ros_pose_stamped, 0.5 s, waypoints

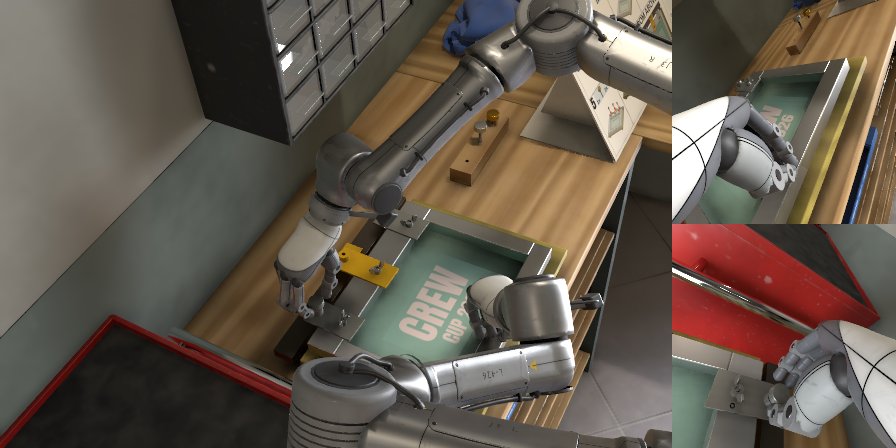R 714 -16 901, 0 0 -100, 38 92 0, 27, tips 15 29 134, 25 72 135, 7 72 135, -11 44 71. L 436 -84 878, 1 -1 -100, -74 67 -1, 0, tips 18 -46 133, 24 -56 134, 6 -57 134, -11 -61 131. Base. Camera 222 631 1926, 38 -57 -73, -88 -45 -11
right_pose: {position: {x: 0.7135, y: -0.0160, z: 0.9007}, orientation: {x: -0.194, y: -0.981, z: -0.001, w: 0.002}}
right_gripper: {position: 0.0270}
right_thumb: {thumb_x: 0.0150, thumb_y: 0.0288, thumb_z: 0.1335}
right_index: {index_x: 0.0253, index_y: 0.0722, index_z: 0.1351}
right_middle: {middle_x: 0.0067, middle_y: 0.0719, middle_z: 0.1350}
right_ring: {ring_x: -0.0107, ring_y: 0.0436, ring_z: 0.0711}
left_pose: {position: {x: 0.4358, y: -0.0839, z: 0.8777}, orientation: {x: -0.408, y: 0.913, z: -0.005, w: 0.002}}
left_gripper: {position: 0.0000}
left_thumb: {thumb_x: 0.0179, thumb_y: -0.0456, thumb_z: 0.1326}
left_index: {index_x: 0.0240, index_y: -0.0556, index_z: 0.1339}
left_middle: {middle_x: 0.0063, middle_y: -0.0574, middle_z: 0.1340}
left_ring: {ring_x: -0.0113, ring_y: -0.0615, ring_z: 0.1313}
base: {forward: 0.0000, left: 0.0000, turn_left: 0.000}

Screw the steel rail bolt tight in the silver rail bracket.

right_pose: {position: {x: 0.7155, y: -0.0168, z: 0.9001}, orientation: {x: -0.299, y: -0.954, z: 0.003, w: 0.001}}
right_gripper: {position: 0.0174}
right_thumb: {thumb_x: 0.0152, thumb_y: 0.0327, thumb_z: 0.1345}
right_index: {index_x: 0.0253, index_y: 0.0662, index_z: 0.1351}
right_middle: {middle_x: 0.0067, middle_y: 0.0656, middle_z: 0.1350}
right_ring: {ring_x: -0.0113, ring_y: 0.0439, ring_z: 0.0704}
left_pose: {position: {x: 0.4357, y: -0.0820, z: 0.8670}, orientation: {x: -0.409, y: 0.912, z: 0.000, w: 0.001}}
left_thumb: {thumb_x: 0.0169, thumb_y: -0.0432, thumb_z: 0.1337}
left_index: {index_x: 0.0245, index_y: -0.0581, index_z: 0.1349}
left_middle: {middle_x: 0.0063, middle_y: -0.0589, middle_z: 0.1348}
left_ring: {ring_x: -0.0113, ring_y: -0.0622, ring_z: 0.1313}
